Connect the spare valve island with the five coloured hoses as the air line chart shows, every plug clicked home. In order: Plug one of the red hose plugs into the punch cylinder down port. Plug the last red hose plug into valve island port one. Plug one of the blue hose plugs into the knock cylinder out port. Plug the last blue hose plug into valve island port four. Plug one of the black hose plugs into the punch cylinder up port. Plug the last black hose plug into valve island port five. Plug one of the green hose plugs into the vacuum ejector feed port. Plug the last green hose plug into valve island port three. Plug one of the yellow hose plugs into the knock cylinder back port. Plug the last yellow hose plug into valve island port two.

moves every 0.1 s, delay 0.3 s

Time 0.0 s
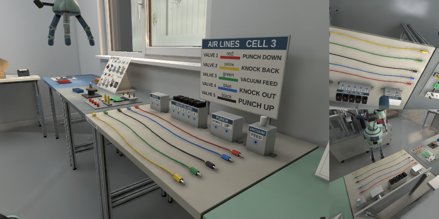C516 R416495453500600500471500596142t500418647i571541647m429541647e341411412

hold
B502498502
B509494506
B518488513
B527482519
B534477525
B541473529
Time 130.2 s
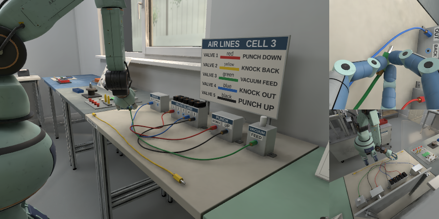C516 R458567497502562578587461529007t500496643i513507647m493514648e448442438

R529500495500519499500
R529500495499519499500
R529500496499519499500
R529500496500519499500
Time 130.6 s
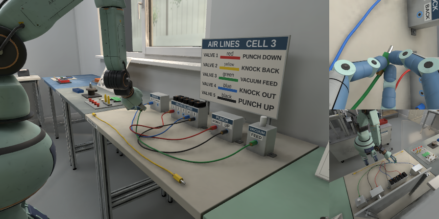C516 R472567494524562574592461503007t500496643i513507647m493514648e448442438

R530501497500520499500
R530502497499520499500
R530504499499519499500
R529505500500519500500
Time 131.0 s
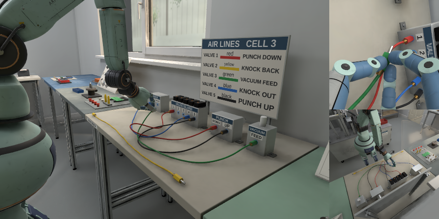C516 R485567492544562564589460478007t500496643i513507647m493514648e447442439

R528508503500519499500
R526511505499519499500
R521511506499519499500
R515509506499518499500
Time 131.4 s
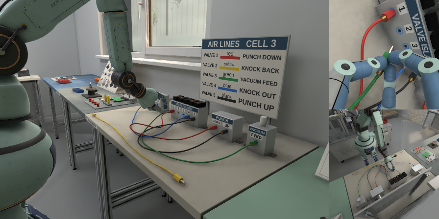C516 R499569490561563549579460453007t500496643i514507647m494514648e447445443

R507505504500511500500
R502501502500504500500
hold
hold
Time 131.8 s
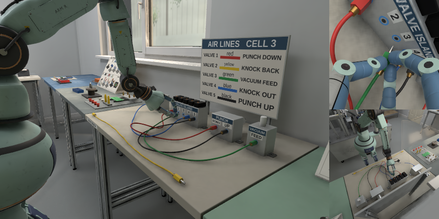C516 R508573492572562529562459434007t500496643i513507647m494514648e447451449

R503501503499500501500
R505501504498500502500
R506500504498500503500
R506499505498500503500
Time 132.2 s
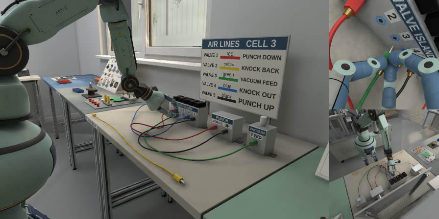C516 R509574492573562527560459432007t500496643i513507647m494514648e446452450

R506500504
R505500504
R504500503
R504500503
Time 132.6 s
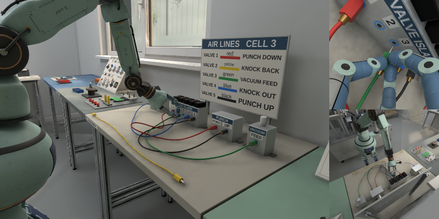C516 R511574494571566525562459433007t500496643i513507647m494514648e447452450

R504500503
R505500504
R506500504
R506500504
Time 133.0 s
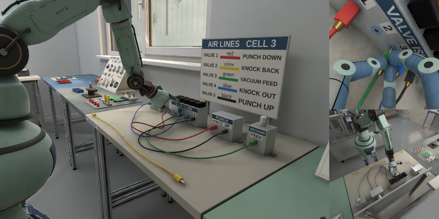C516 R513574495571566524562459433007t500496643i513507647m494514648e447453450

R504500503
hold
R503500502
hold
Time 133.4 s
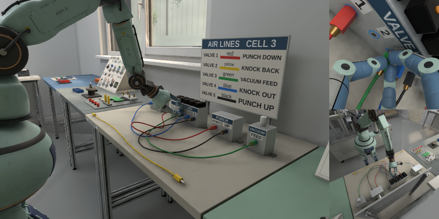C516 R514574496570567524562459433007t500496643i513507647m494514648e448453450

Rt500492500m496501500
Rt500490498m491505500
Rt500489497m492505499
Rt500488499m491507500
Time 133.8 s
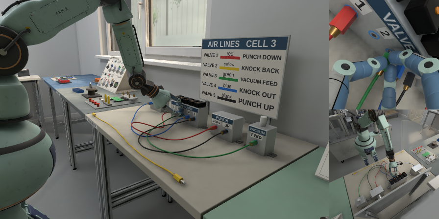C516 R514574496570567524562459433007t500496643i513507647m494514648e448453450

Rt500495501i500501500m498501500
Rt500500503m501499501
Rt500501504m501494500
Rt500500503m499493499
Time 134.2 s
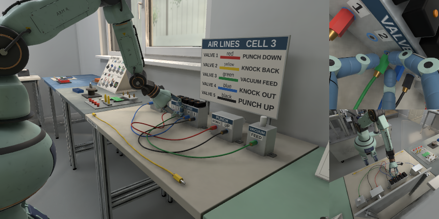C516 R515574497571566525562459433022t500483641i513507646m485520647e448454450

Rt500499502m498495499
Rt500499501m498496499
Rm497495499
Rm496494499
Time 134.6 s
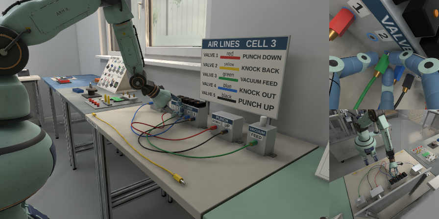C516 R515574497571566525562459433019t500483645i513508646m485514647e448454450

Rm496494499
R499501499500499500500m497494500
R497502495503494499500i501499501m499494501
R494503491506489499500i501499500m500495501
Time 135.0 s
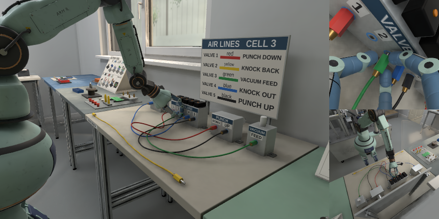C516 R515574497571566525562459433020t500482645i513508646m483512647e448454450

R492503489507486499500m503497501
R493502490506486499500m504501500
R495502494504491500500t500499501m502503500
Ri500501500m499503499
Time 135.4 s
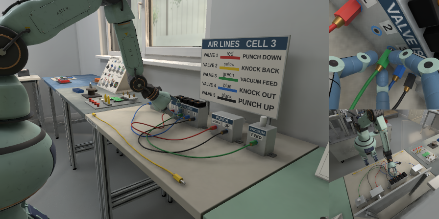C516 R513575494568564536569461438020t500482645i514507647m481507648e450453448

hold
hold
hold
Rt500511500m510494500
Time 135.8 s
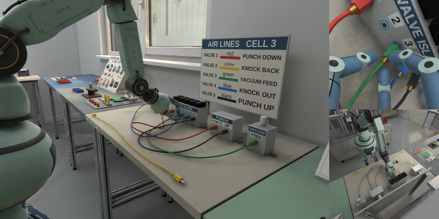C516 R512575492564561546575464444020t500481646i514507646m484510647e453453444

hold
hold
hold
Rt500504499m507495497
Rt500505498m510493495
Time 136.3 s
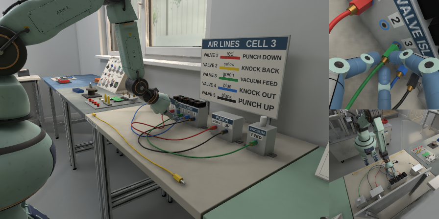C516 R512575492564562546575464444011t500488647i514508646m488507648e453453444

Rt500507498m512491494
Rt500508497m514490492
Rt500509496m515489490
Rt500510495m517488488
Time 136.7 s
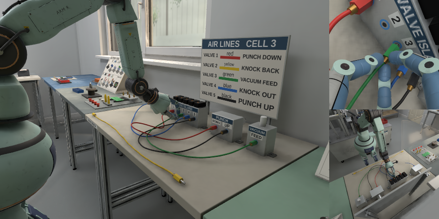C516 R512575492564562546575464444008t500491647i514508646m491506648e453453444

hold
hold
R504498500
R506497500
R506497502
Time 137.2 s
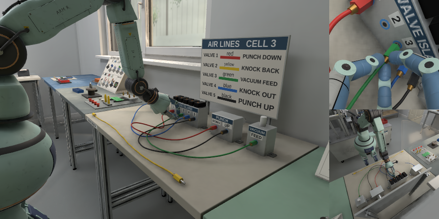C516 R511575492564562546575464444007t500492647i514508646m492506648e453453444

R507499504t500501499m503497498
R509499506m504496496
R510499507t500502498m506494495
R509500506t500506496m510494493
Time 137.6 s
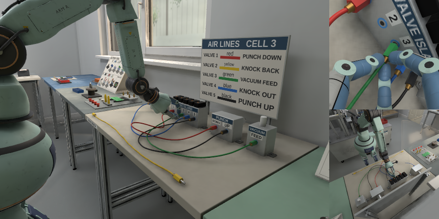C516 R512575492564562546575464444007t500492647i514508646m492506648e453453444

R509499506t500510495m513493492
R510499507t500514494m516493492
R511499507
R511499507
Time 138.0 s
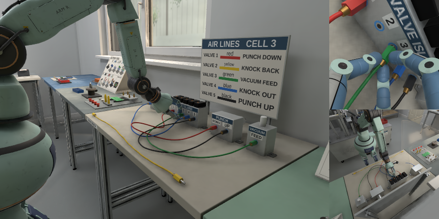C516 R514574493564562546575464444010t500488647i514508646m489504647e454453444

Rt500506499m506498499
Rt500508499m508497499
Rt500511498m511495498
R508499504t500515495m514494495
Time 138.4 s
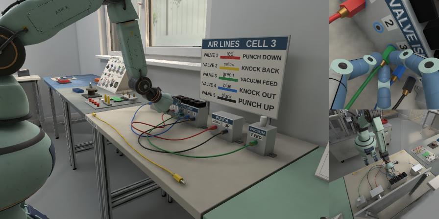C516 R515575494563563546575464445009t500489647i514508646m490505647e454453444

R506499503t500517492m516493492
R503500501t500520489m517492490
R500500499
R497500497
